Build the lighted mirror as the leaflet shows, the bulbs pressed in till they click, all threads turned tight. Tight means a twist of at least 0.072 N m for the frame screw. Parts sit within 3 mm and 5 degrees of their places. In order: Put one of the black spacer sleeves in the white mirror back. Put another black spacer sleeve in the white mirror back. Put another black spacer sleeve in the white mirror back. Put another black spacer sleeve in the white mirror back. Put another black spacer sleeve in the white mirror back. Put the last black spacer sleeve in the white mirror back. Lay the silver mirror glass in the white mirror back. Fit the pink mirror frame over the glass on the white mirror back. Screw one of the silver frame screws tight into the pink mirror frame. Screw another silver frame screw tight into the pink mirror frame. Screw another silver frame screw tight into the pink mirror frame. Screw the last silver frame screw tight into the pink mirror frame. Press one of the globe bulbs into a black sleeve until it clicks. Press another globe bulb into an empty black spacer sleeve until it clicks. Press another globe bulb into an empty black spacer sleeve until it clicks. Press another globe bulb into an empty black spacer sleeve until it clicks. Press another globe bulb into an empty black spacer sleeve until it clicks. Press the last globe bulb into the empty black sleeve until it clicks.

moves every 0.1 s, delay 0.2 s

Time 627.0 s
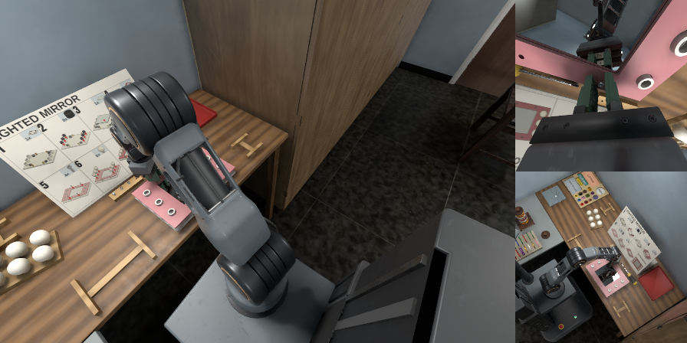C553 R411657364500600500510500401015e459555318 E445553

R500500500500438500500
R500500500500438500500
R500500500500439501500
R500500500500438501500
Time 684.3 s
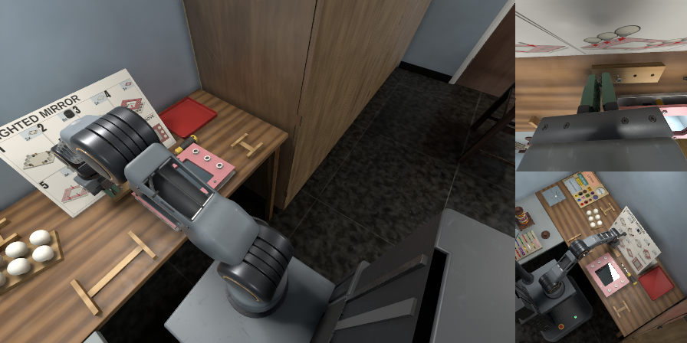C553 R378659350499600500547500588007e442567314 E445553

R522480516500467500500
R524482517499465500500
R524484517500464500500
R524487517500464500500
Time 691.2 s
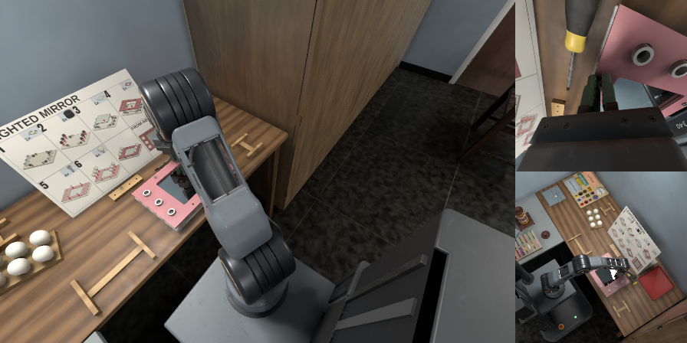C553 R426657385500600500598500480007e465558328 E445553

R500500499500562500500
R500500499500562499500
R500500499499562499500
R500500499499562499500
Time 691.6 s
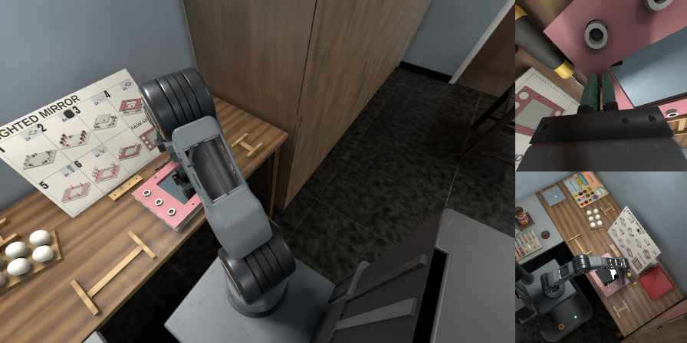C553 R426657385500600500547500412007e465558328 E445553

R500500499500560499500
R500500499500551500500
R500500499500538500510
R500500500500522500507
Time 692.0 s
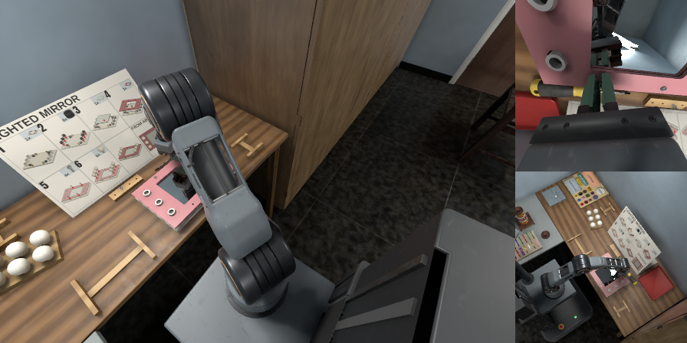C553 R426657385500600500462500408007e465559328 E445553

hold
hold
R500500500500497500500
R500499500500483500500
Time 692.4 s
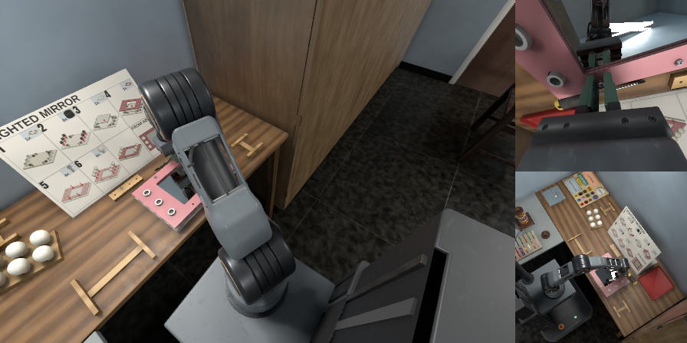C553 R426657385500600500431500427016e465558328 E445553

R500498500500465500500
R500499500500450500500
R500500500500443500500
R500500500500440501500
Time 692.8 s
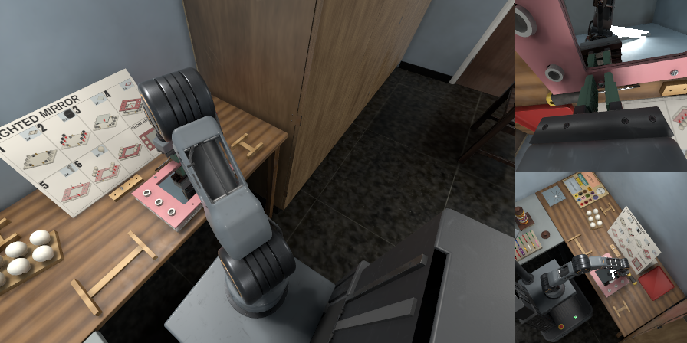C553 R426657385500600500451500413014e465558328 E445553

R500500500500438501500
R500500500500437501500
R500500500500438500500
R500500500500438500500
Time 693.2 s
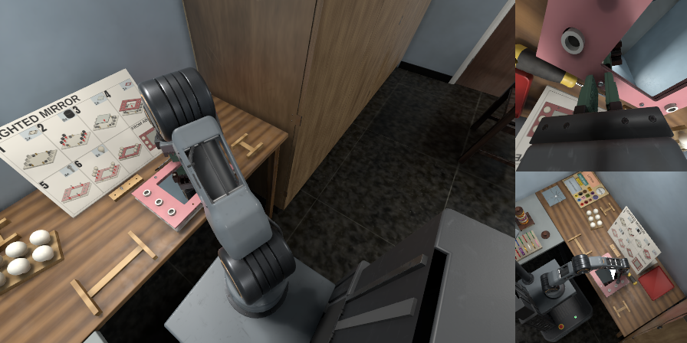C553 R426657385500600500533500405014e465558328 E445553

R500500500500438501500
R500500500500438501500
R500500500500439500500
R500500500500438500500
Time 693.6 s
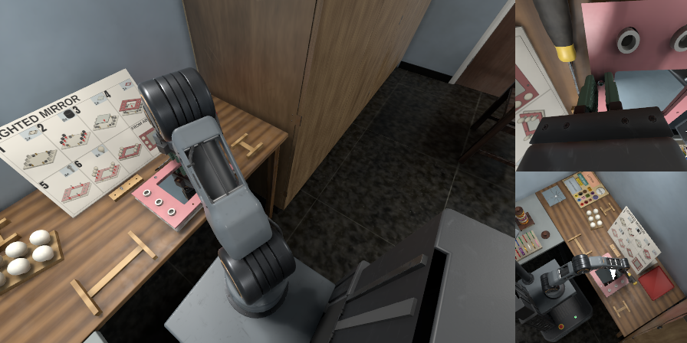C553 R426657385500600500594500467014e465558328 E445553

R500500500500438501500
R500499500500438501500
R500499500500438501500
R500500500500438500500
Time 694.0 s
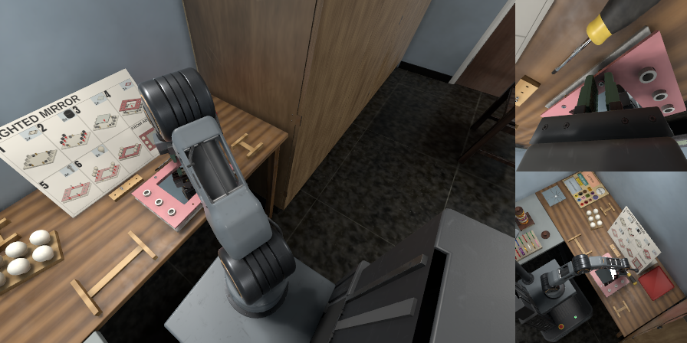C553 R426657385500600500585500552014e465558328 E445553

R500500500500438501500
R500500500500438501500
R500500500501438501500
R500500500501438501500
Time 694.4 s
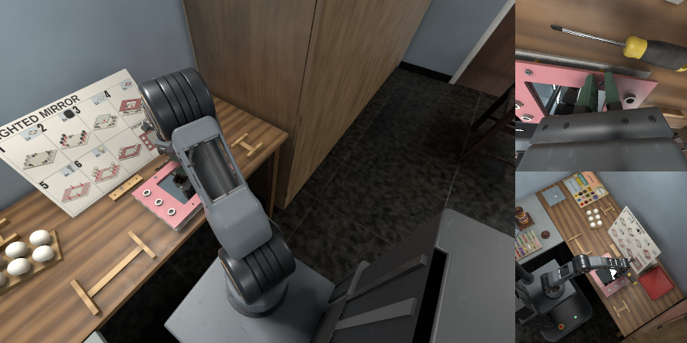C553 R426657385500600499514501599014e465558328 E445553

R500500500500438500500
R500500500500438500500
R500500500500438501500
R500500500500438501500
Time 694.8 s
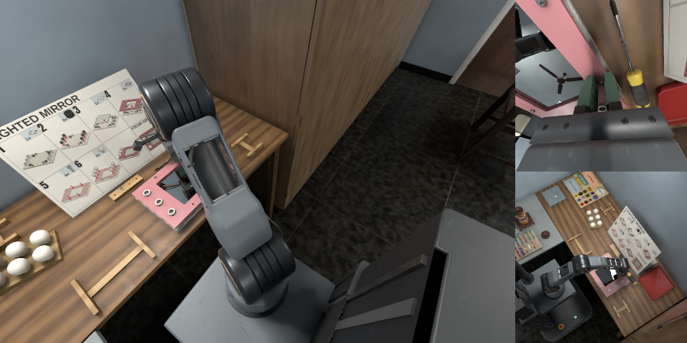C553 R426657385500600500431500573014e465558328 E445553

R501500500500441501485
R500500500500449500500
R500500500500461500500
R500500500500478500500
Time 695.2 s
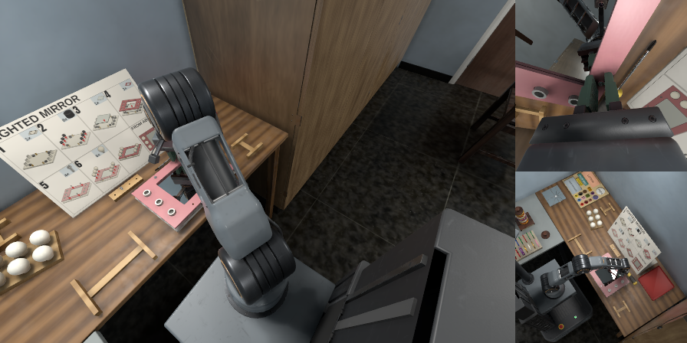C553 R426657385500600500400500494014e465558328 E445553

hold
R500500500500499501500
hold
hold
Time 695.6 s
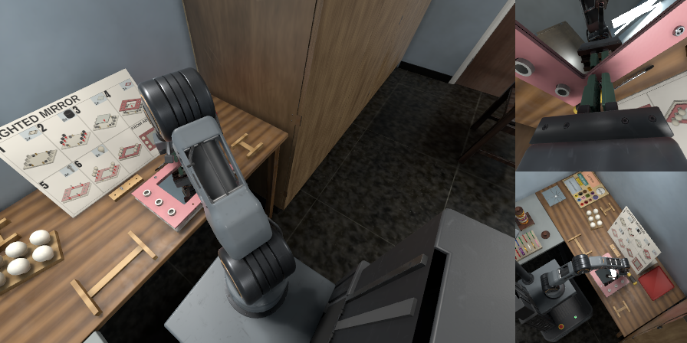C553 R426657385500600500409500458007e465558328 E445553

hold
R500500500500517500500
R500500500500536499500
R500500500500550499500
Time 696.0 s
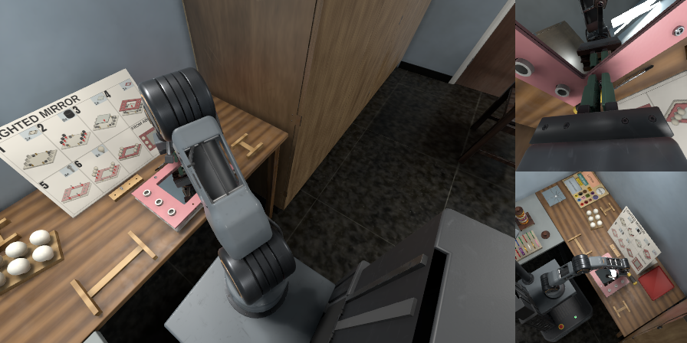C553 R426657385500600500409500458007e465558328 E445553

R500500500500557499500
R500500500500561499500
R500500500500562499500
R500500500500562499500
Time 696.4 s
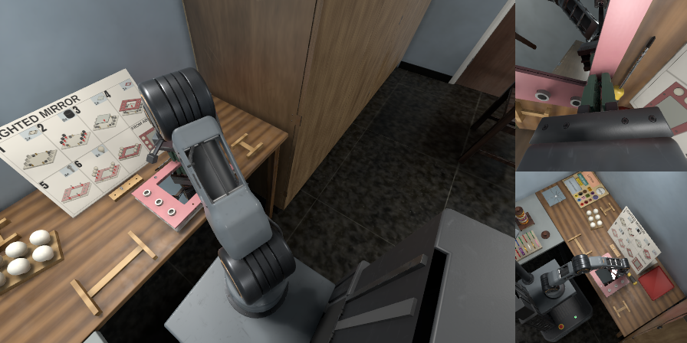C553 R426657385500600500402500521007e465558328 E445553

R500500500500563499500
R500500500500562499500
R500500500500562500500
R501500500499562500500
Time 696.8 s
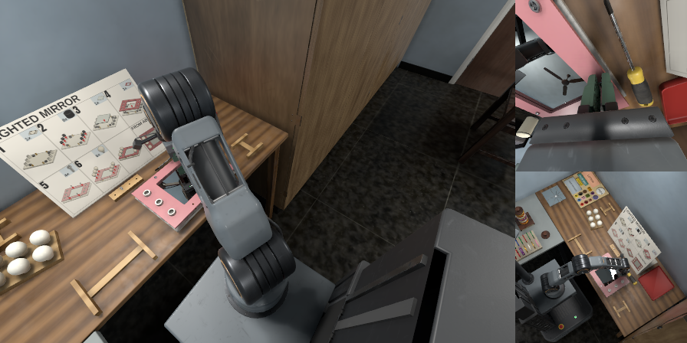C553 R426657385500600500455500589007e465558328 E445553

R501500499499562500500
R501500499499562499500
R500500499500562499500
R500500499499562499500
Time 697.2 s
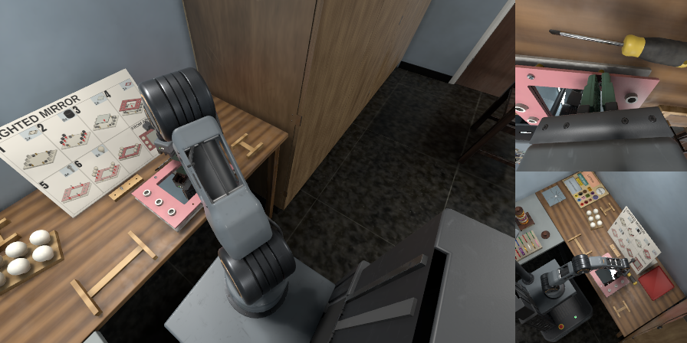C553 R426657385499600500541500591007e465558328 E445553

R500500499499562499500
R500500499499562499500
R500500499500562499500
R500500499500562499500
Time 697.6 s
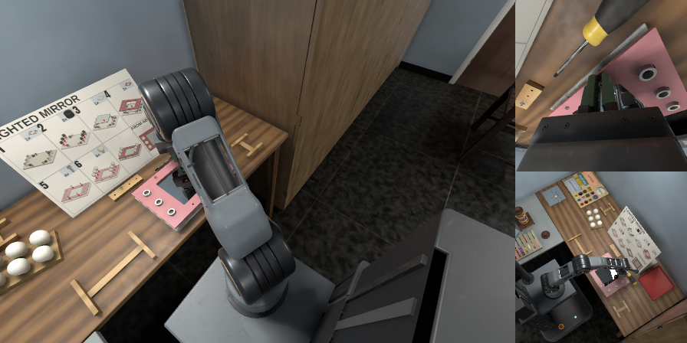C553 R426657385500600500597500525007e465558328 E445553

R500500499500562499500
R500500499500562500500
R500500499500562500500
R500500499500562500500
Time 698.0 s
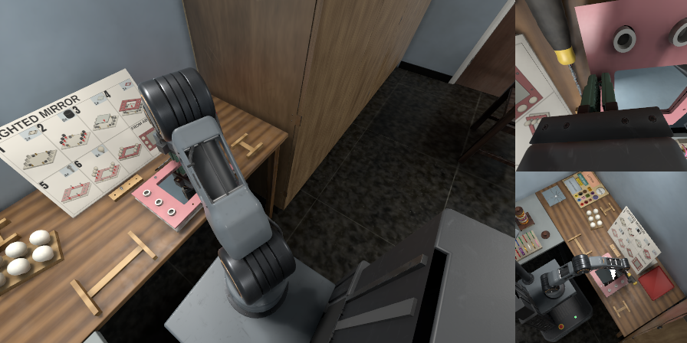C553 R426657385500600500580500440007e465558328 E445553

R500500499499562499500
R500500499499562499500
R500500500500560499500
R500500500500551500500
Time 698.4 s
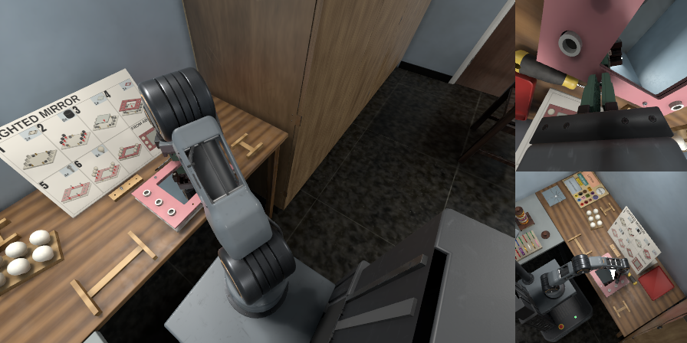C553 R426657385500600500504500400007e465558328 E445553

R500500500500538500510
R500500500500521500508
R500500500500508500500
hold
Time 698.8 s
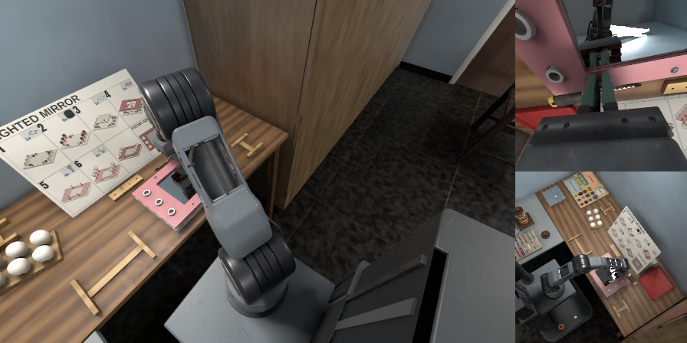C553 R426657385500600500437500423007e465558328 E445553

R500500500500497500500
R500500500500483500500
R500500500500466500500
R500500500500451500500
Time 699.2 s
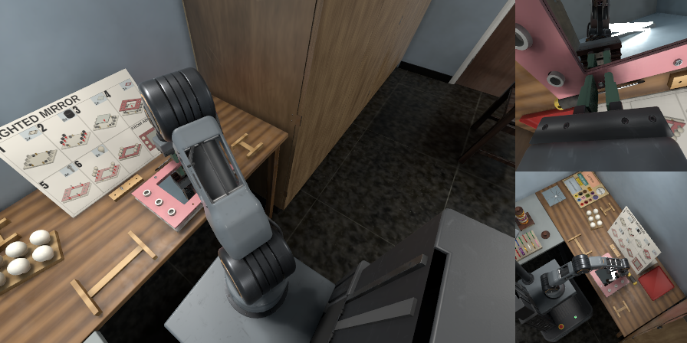C553 R426657385499600500432500426015e465558328 E445553

R500500500500442501500
R500500500500439501500
R500500500500438501500
R500500500500438500500
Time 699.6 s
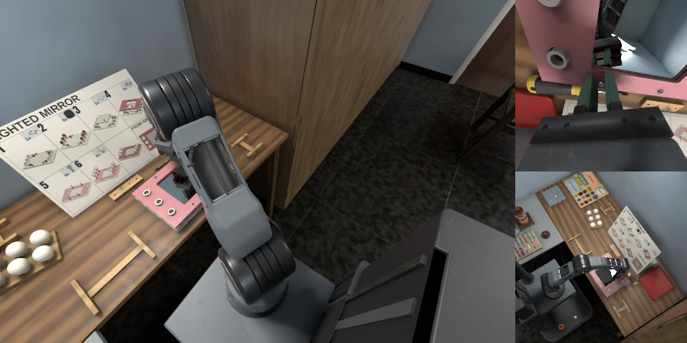C553 R426657385500600500489500401015e465558328 E445553

R500500500500438501500
R500500500500438501500
R500500500500439501500
R500500500501438501500
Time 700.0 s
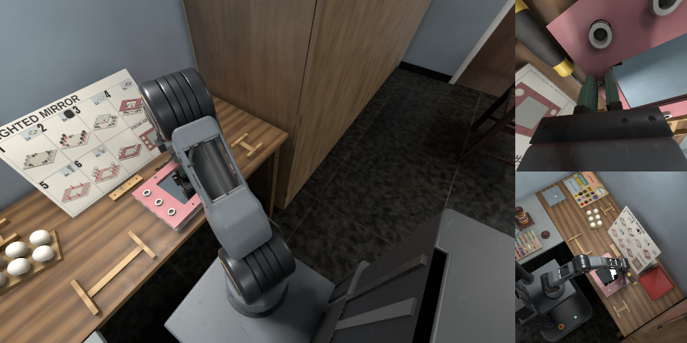C553 R426657385500600500571500429015e465559328 E445553

R500500500500437501500
R500499500500438500500
R500500500500439500500
R500500500500438501500
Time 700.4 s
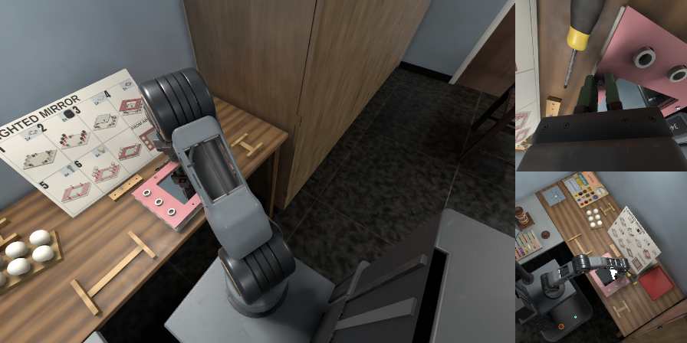C553 R426657385499600500599501511015e465558328 E445553

R500500500500438501500
R500500500500438501500
R500500500501438501500
R500500500501438501500
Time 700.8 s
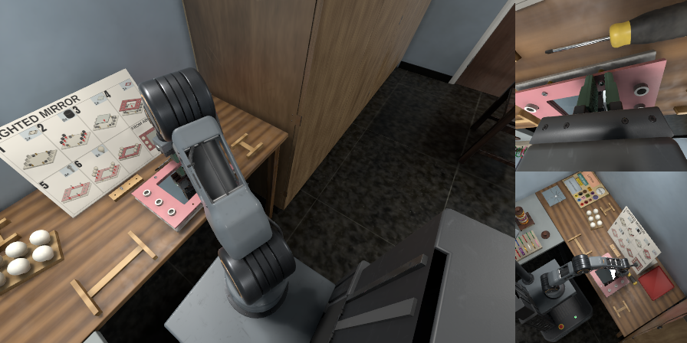C553 R426657385500600500555501584015e465558328 E445553

R500500500500437500500
R500500500500438500500
R500500500500438501500
R500500500500438501500
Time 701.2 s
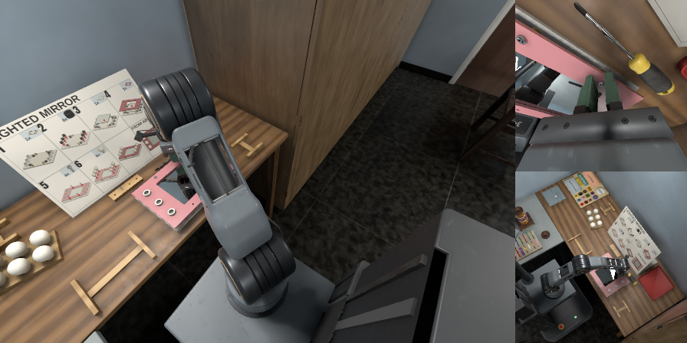C553 R426657385500600500469500595015e465558328 E445553

R500500500500438501500
R500500500501438501500
R500499500501440501485
R500499500500449500500
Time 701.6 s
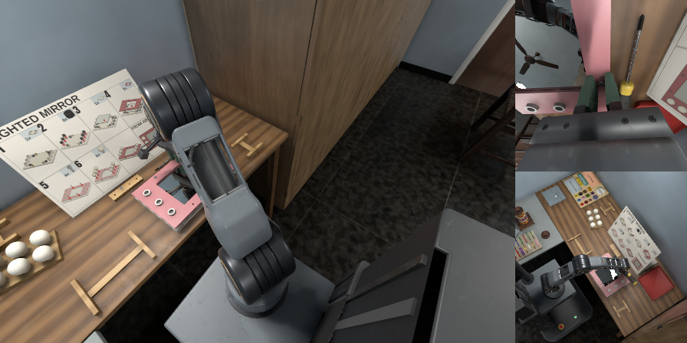C553 R426657385500600499407500536015e465559328 E445553

R500500500500462500500
R500501500500478500500
hold
hold
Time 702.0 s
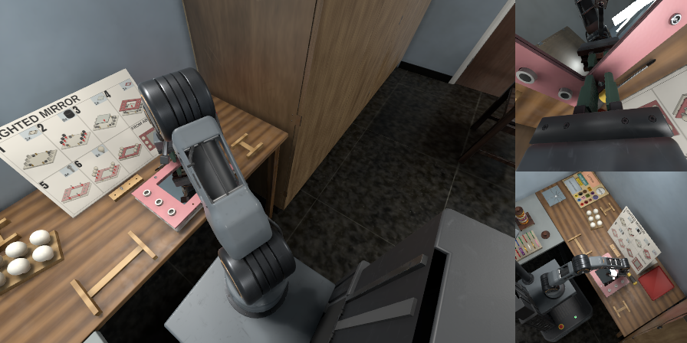C553 R426657385500600500406500465015e465558328 E445553

hold
hold
hold
R500500500500517500500
R500500500500536500500
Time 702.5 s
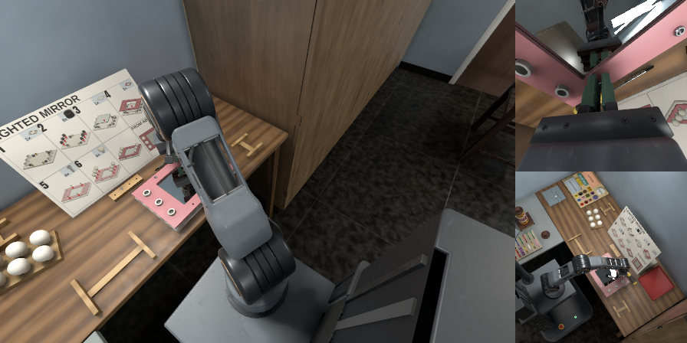C553 R426657385500600500409500458007e465558328 E445553

R500500500500550500500
R500500500500557499500
R500500500500561499500
R500500500500562499500
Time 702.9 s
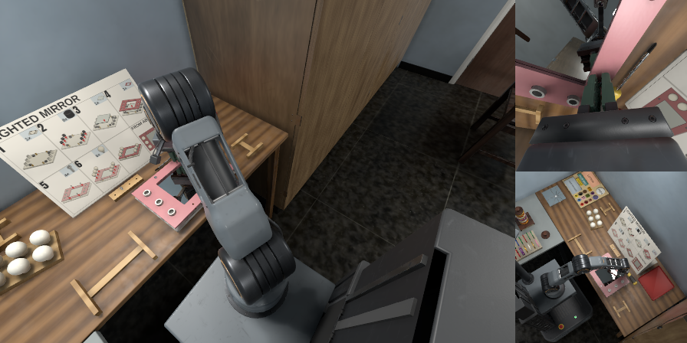C553 R426657385500600500401500511007e465558328 E445553

R500500500500562499500
R500500500500562499500
R500500500499562500500
R501500500499562500500
